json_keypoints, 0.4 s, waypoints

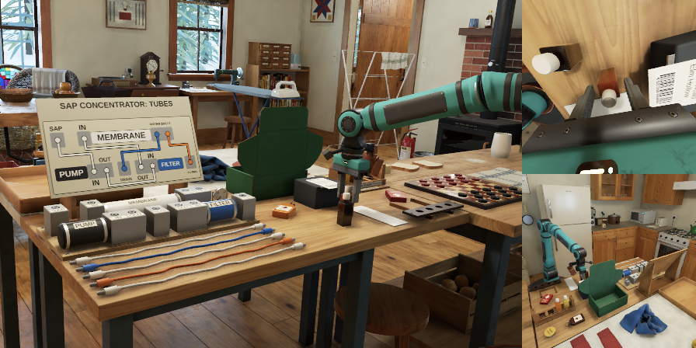R 402 -519 64, 0 0 -100, 26 -97 0, 52. Base. Camera 1195 840 495, -34 -91 -24, -94 34 5
{"arm": {"points": [402.2, -518.7, 184.4, 393.0, -484.0, 64.3, 411.9, -553.9, 64.4]}, "base": [0.0, 0.0, 0.000]}

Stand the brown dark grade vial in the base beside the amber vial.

{"arm": {"points": [402.7, -518.6, 184.8, 398.7, -503.2, 64.8, 407.2, -534.4, 64.9]}, "base": [-0.2, -0.3, 0.000]}
